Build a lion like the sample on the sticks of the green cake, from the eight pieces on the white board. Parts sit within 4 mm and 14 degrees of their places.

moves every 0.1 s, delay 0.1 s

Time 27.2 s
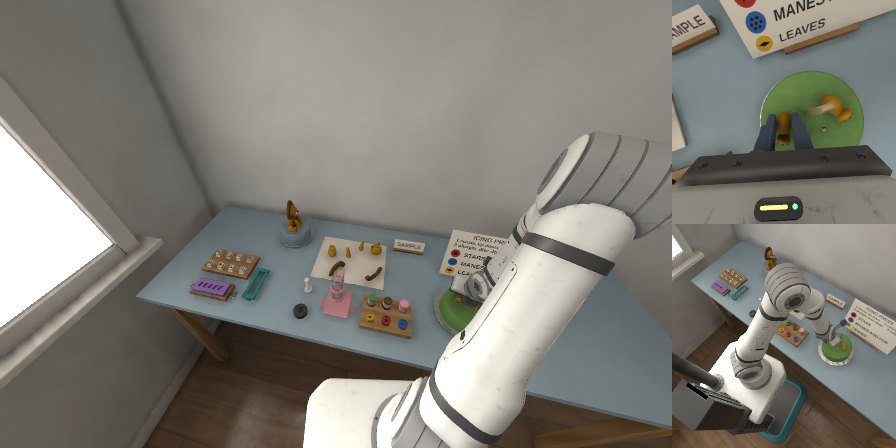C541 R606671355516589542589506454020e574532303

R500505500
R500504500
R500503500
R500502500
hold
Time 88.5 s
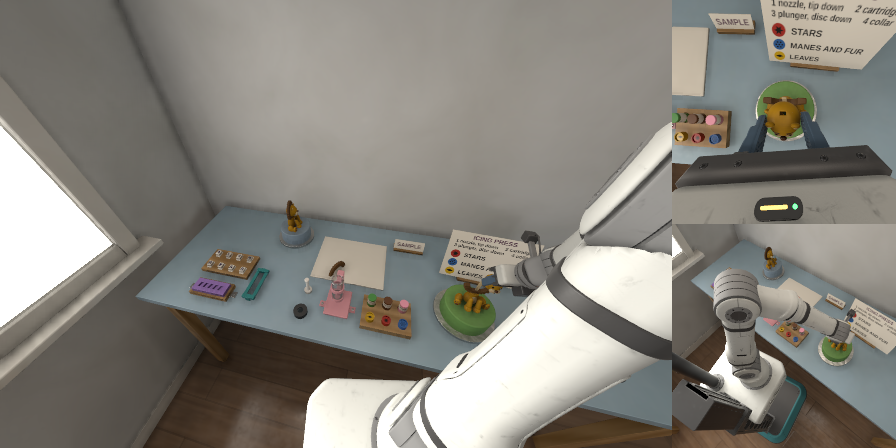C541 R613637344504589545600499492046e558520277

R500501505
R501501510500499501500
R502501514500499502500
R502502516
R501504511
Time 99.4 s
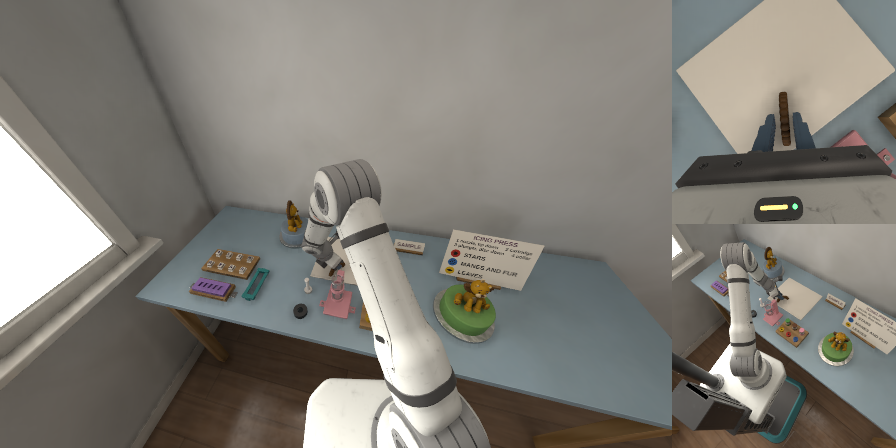C541 R500683396531590531570500429024e505553331

R500499499500500500487
hold
hold
hold
hold
hold
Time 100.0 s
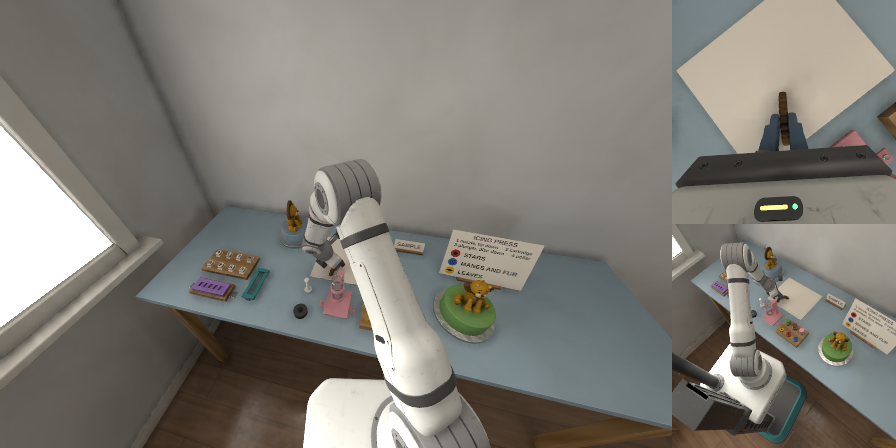C541 R500683395531590531570500429012e505553331

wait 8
R500495500
R501487500
R502475499
R504466498500501500500
R509459496500504500500
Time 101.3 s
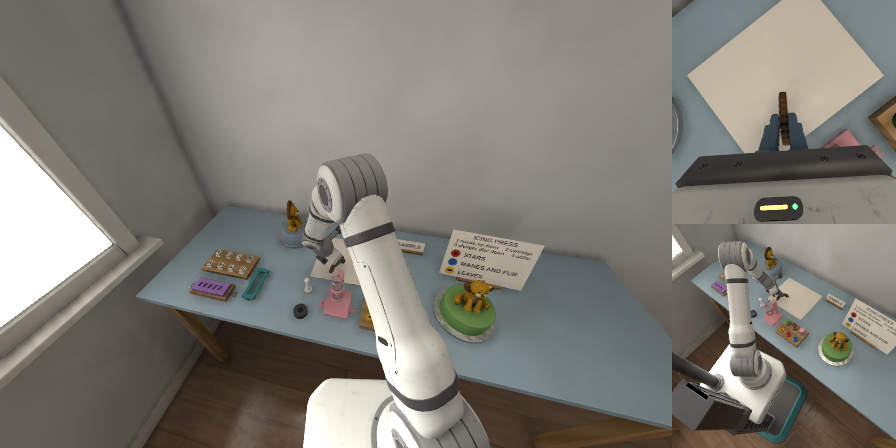C541 R501673395531590531570501428012e508547326

R515457494500506500500
R524460491500509500500
R531465489500511500500
R537473487500512500500
R542480485500513500500
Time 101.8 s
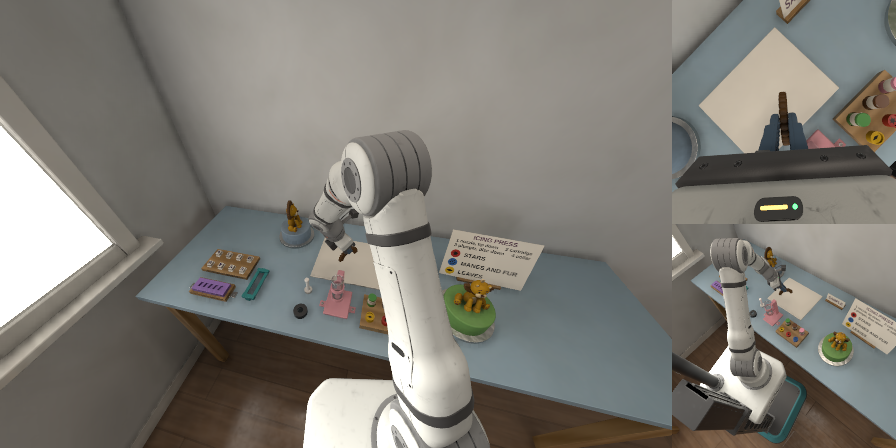C541 R513654391535590526558501419012e516536316

R546487483500513499500
R549491482500513499500
R550493481500514500500
R551493481500514500500
R551493482500513499500
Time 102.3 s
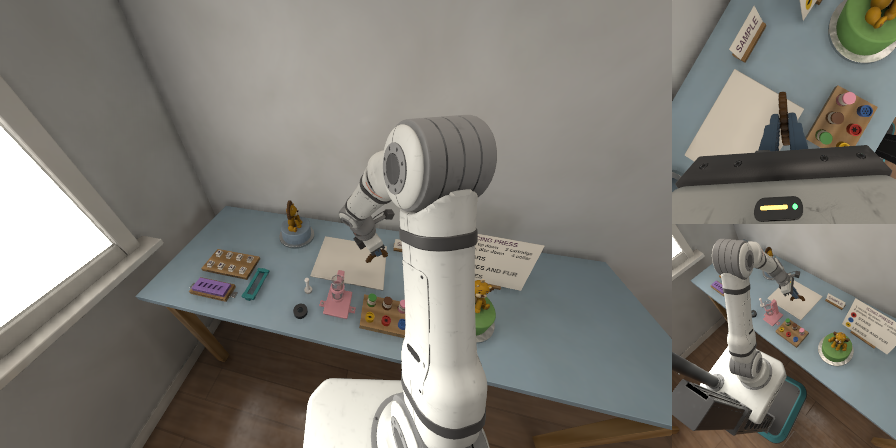C541 R539648382540590517536501407012e528529309

R550493482500513499500
R550493481500514500500
R550493481499514500500
R550493482499514499500
R550494482500513499500
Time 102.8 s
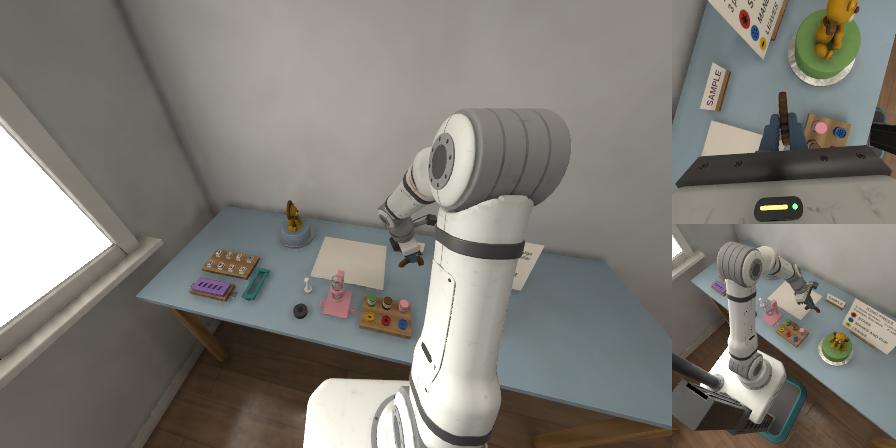C541 R570644371544590504508501400012e541525303

R550494481500513500500
R550493481500513500500
R549493482500512499500
R548493483500510499500
R544493485500507499500
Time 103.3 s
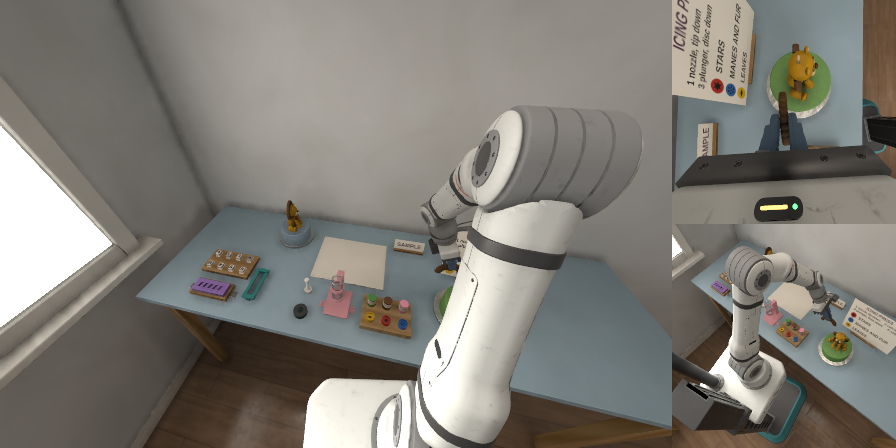C541 R597641361543590495486501401012e551525299

R538494487
R526496491500501500500
R515498495
R507499498
hold
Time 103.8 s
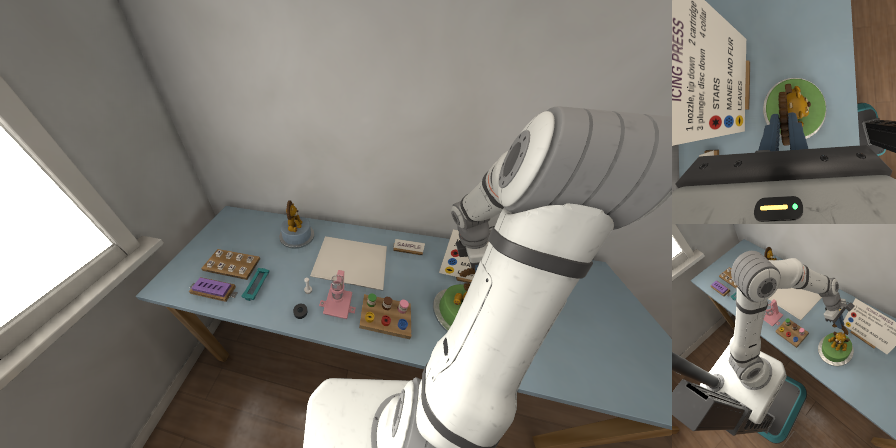C541 R610639357543590493482501402012e556525298

hold
hold
R503500497
R507501493499500499500
R509504491
R508506492
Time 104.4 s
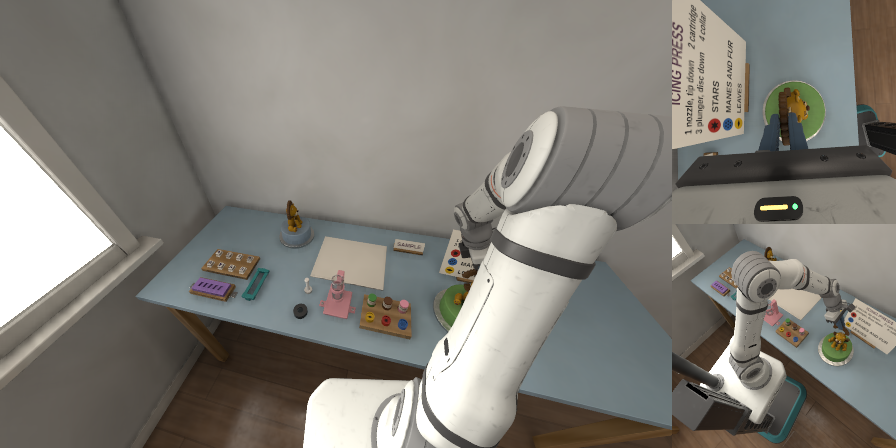C541 R612640355544590493483501402012e557525297

R505507495
R502507498
R500507500
R500506500
R500505500
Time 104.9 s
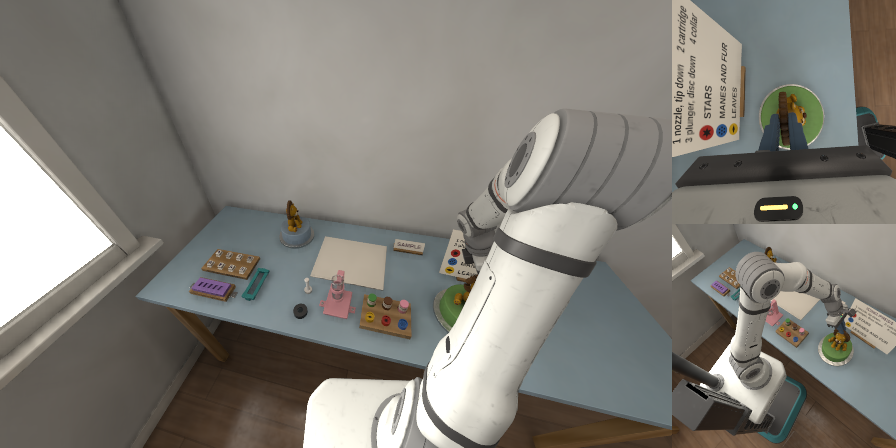C541 R614643353544590492482500402012e558525299

R500504500
hold
hold
hold
R500500500500500500508
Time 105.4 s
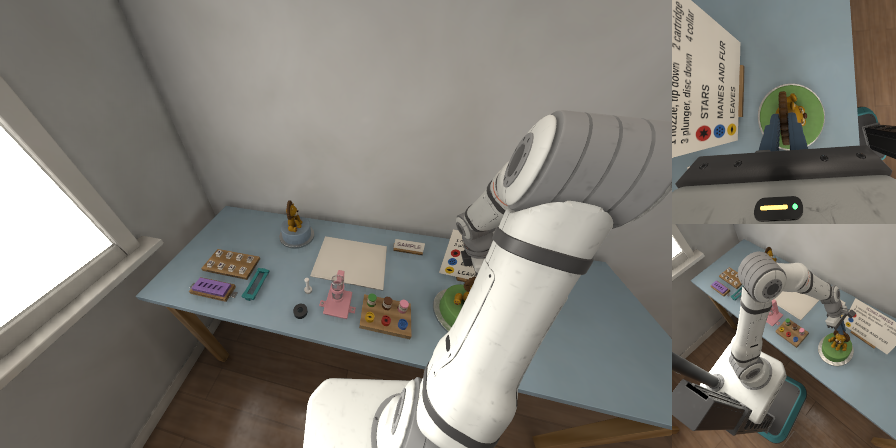C541 R614645353544590492482500402011e558526300

hold
hold
hold
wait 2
R498495501
R495489501
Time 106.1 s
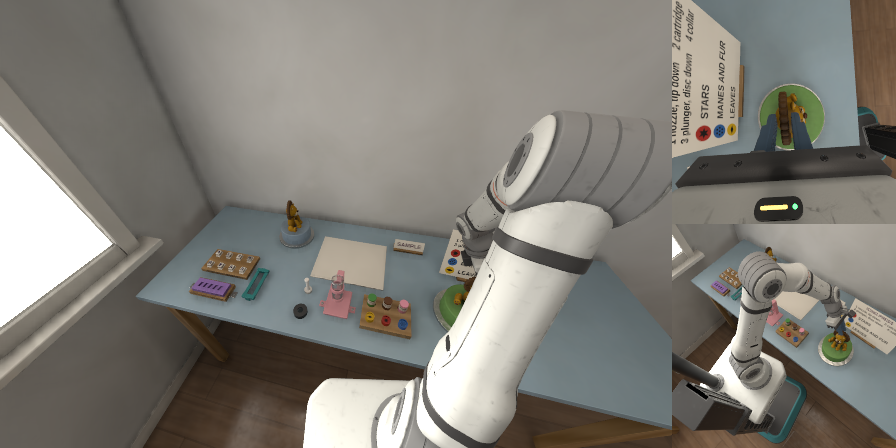C541 R614644353544590492482500402019e558526299

R490480501
R486472501
R482467495
R481467488
R483472481
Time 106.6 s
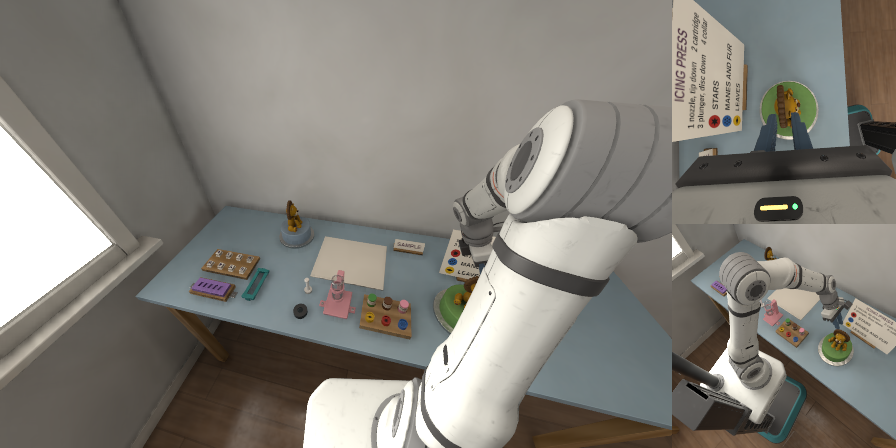C541 R606630351544589493483501402019e550521288

R485479477
R490487481
R494493487
R498497494
R499499499
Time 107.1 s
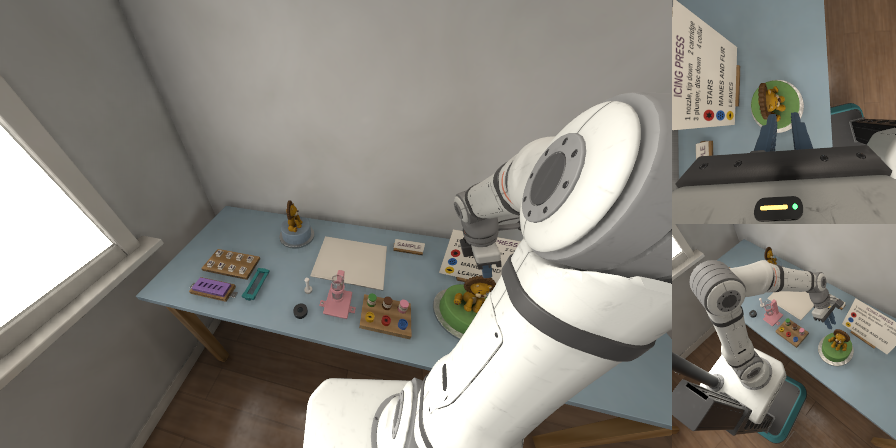C541 R601623343544590493483500402019e545518276

hold
hold
hold
hold
hold
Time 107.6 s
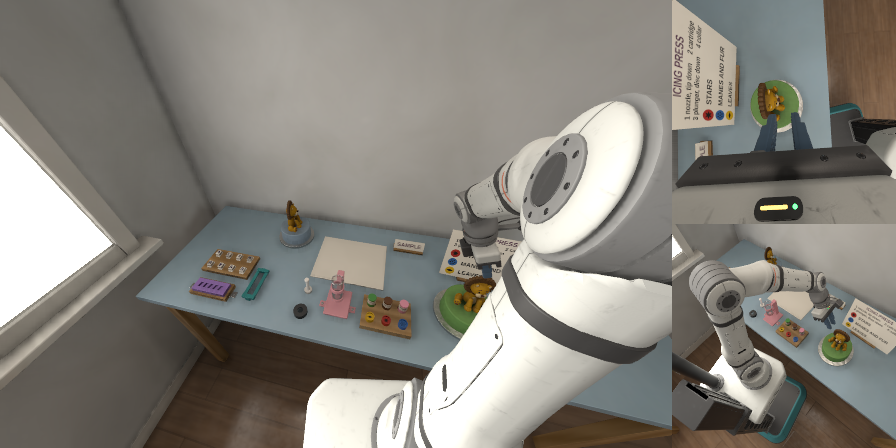C541 R601623343544590492482500402019e545518276

hold
hold
hold
hold
hold
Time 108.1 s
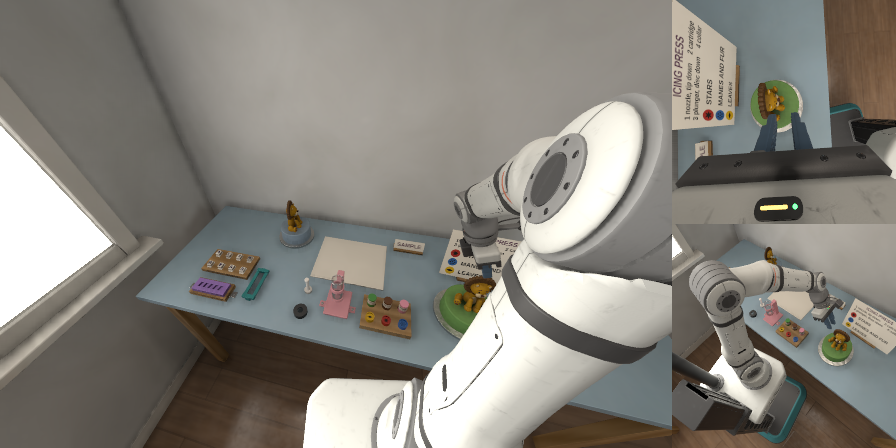C541 R601623343544590492482500402019e545518276

done
